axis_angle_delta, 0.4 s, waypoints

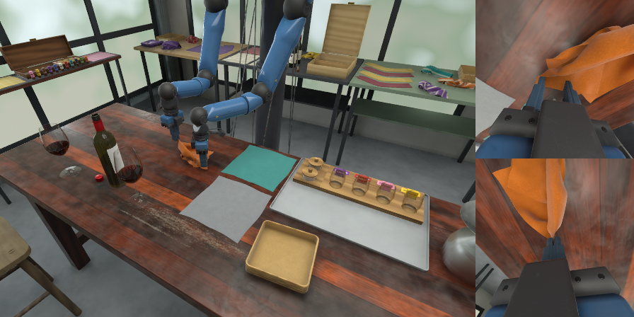R 538 -112 82, 0 0 -100, 100 0 0, 2. L 541 61 21, -2 -2 -100, -76 -65 2, 38. Base. Camera 1207 756 724, -64 -49 -59, -60 80 -1

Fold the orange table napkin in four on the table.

right position: 0.0 0.0 0.0; gripper: 0.3
left position: -0.1 0.0 -0.6
